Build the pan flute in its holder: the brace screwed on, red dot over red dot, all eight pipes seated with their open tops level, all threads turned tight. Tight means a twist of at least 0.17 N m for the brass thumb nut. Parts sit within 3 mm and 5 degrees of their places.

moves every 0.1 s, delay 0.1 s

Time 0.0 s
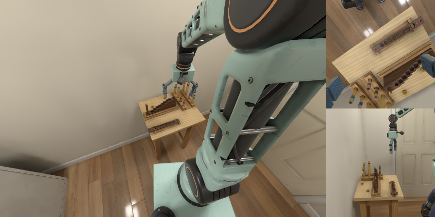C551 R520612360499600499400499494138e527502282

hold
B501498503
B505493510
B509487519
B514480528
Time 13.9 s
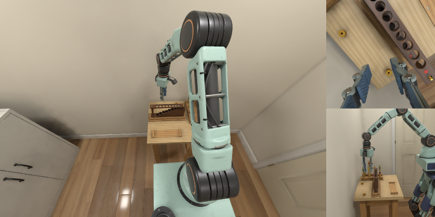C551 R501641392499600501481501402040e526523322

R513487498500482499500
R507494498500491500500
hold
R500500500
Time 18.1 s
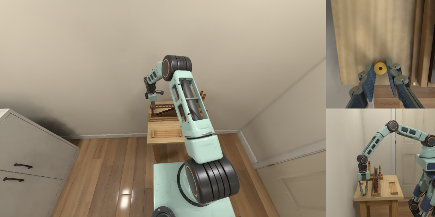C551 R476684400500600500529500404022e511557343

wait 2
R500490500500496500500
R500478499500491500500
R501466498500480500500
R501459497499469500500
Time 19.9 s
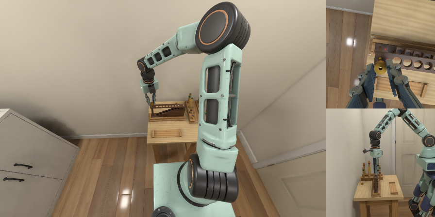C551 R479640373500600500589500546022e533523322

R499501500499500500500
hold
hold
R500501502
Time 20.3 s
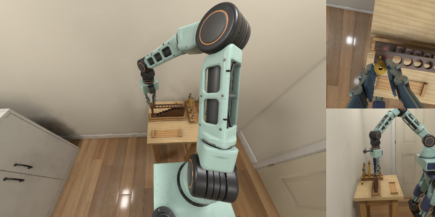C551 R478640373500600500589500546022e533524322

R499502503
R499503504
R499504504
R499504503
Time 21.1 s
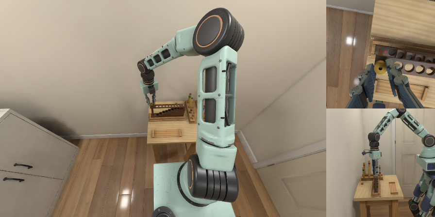C551 R478644375500600499589500546022e532526325

R499505500
R499505500
R500505500
R500505500
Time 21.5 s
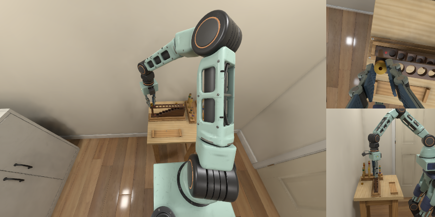C551 R478646375500600500589500546022e531527326

R500505500
R500500500
hold
hold
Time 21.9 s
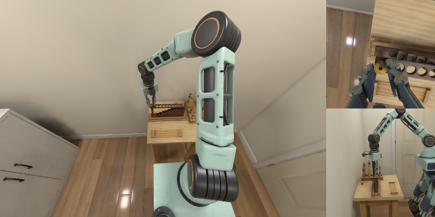C551 R478646375500600500589500546022e531527326

hold
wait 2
R500500500500503500500
R500500500500519501500
R500500500500536501500
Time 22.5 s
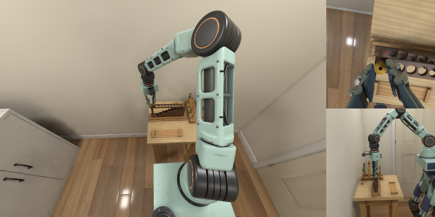C551 R478646375500600500594501535022e531527326

R500500500500544500500
R500500500500545500500
R500500500500545500500
R500500500500545500500
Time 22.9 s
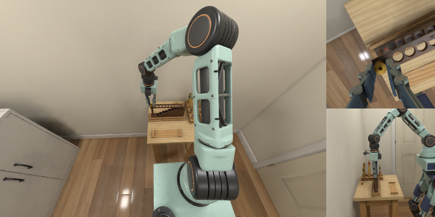C551 R478646375499600500595501469022e525524323

R501500500500545500500
R501500500500545500500
R501500500500545500500
R500500500500546500500
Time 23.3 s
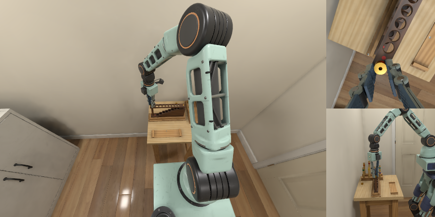C551 R478646375499600500553500415022e519522320

R500499500500545500500
R500499500500545500500
R500500500500545500500
R500500500500545501500
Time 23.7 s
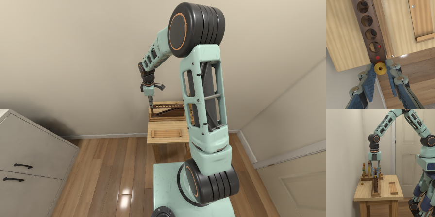C551 R478646375500600500487500401022e514521317

R500499500500546501500
R500499500500546500500
R500500500500545500500
R500500500500545500500
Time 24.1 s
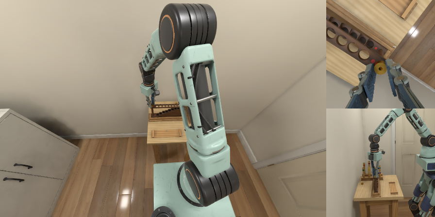C551 R478646375499600500427500432022e509520315

R500499500500545501500
R500499500500546501500
R499500500500545500500
R499500500500546500500
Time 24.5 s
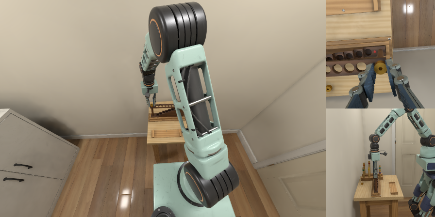C551 R478646375500600500400500494022e503521312

R499500499500546501500
R500500499500545501500
R500500500500545500500
R500500500500545500500
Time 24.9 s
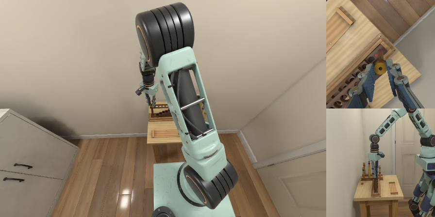C551 R478646375500600500419500559022e497521310

R500499500500546501500
R500499500500545501500
R499499500500544500500
R499500500500545500500
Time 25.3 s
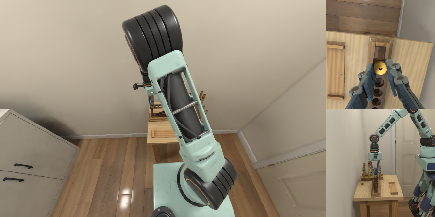C551 R478646375500600500476500597022e492523308

R499500500500546500500
R499499500501545500500
R499499500501546500500
R500500499500546500500
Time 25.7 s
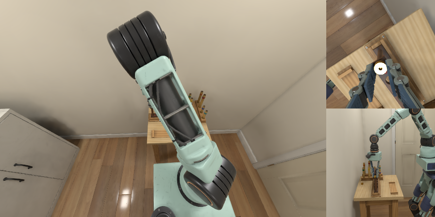C551 R478647375500600500543500590022e486525305

R500500500500545501500
R500500500500543500500
R500500500500537500500
R500500500500528500500
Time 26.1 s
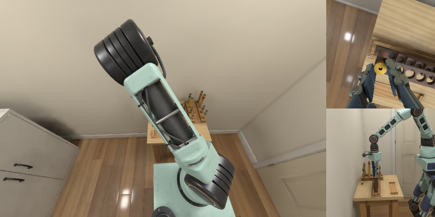C551 R478647375500600500588501547022e481527303

R500500500500516500500
hold
hold
R500500500500500500511
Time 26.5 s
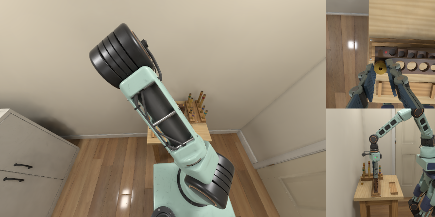C551 R478647375500600499594500534022e479528303

hold
hold
hold
R500500499500496500500
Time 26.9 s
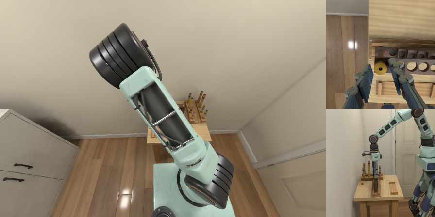C551 R478647375500600499594500534034e479528303

R500500499501475499500
R500500500501453499500
R501500501500443499500
R501500501499442499500
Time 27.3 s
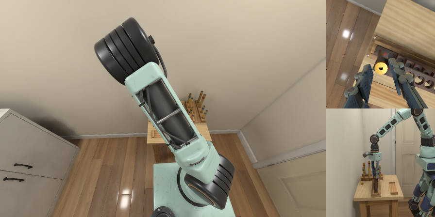C551 R478647375501600501560499580034e484525304

R500500500499443500500
R499499500500443500500
R500499500500442499500
R500500500499442499500
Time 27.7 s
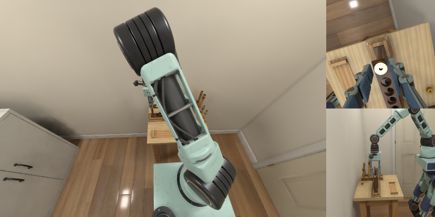C551 R478646375501600501477499597034e492522307

R500500500499442500500
R501500500499442500500
R501500500500443499500
R500500500500442499500
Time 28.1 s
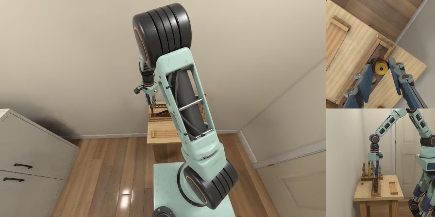C551 R478646375500600501410500544034e499521311

R499500500499442499500
R500500500499442500500
R500500500499442500500
R501500500500442499500
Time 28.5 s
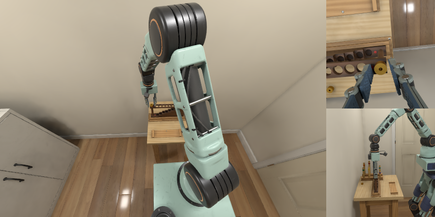C551 R478646375500600500409500459034e507520314

R500500500500442499500
R500501499499441499500
R500500500499442499500
R500500500500442500500
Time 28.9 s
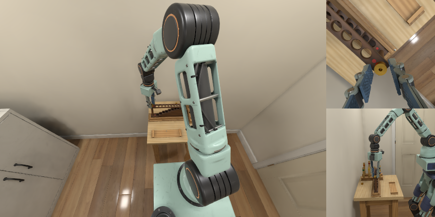C551 R478646375501600500474500404034e513521317

R500500500500442500500
R500500500499442499500
R499500501499443499500
R500500500500443500500
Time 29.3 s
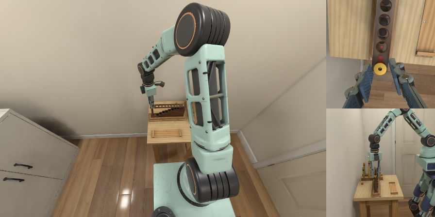C551 R478646375501600500557500418034e521523321

R500500499500442500500
R500500499500441499500
R500501500500442499500
R501500500499444500500e514507507
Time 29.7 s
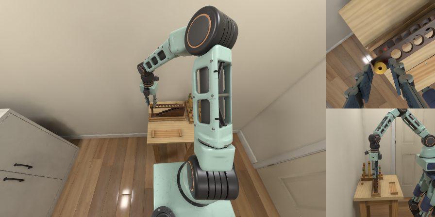C551 R478646375501600501600499492034e528525324

R501500500499451500500
R500500501500462500481
R499500500500478500500
R500500500500492500500
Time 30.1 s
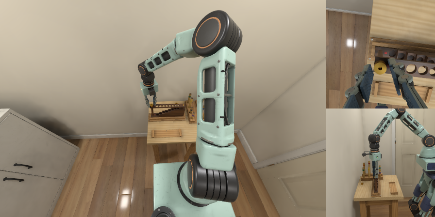C551 R478646375500600500588500548024e532528326

R500500500
hold
hold
R500500500500504500500
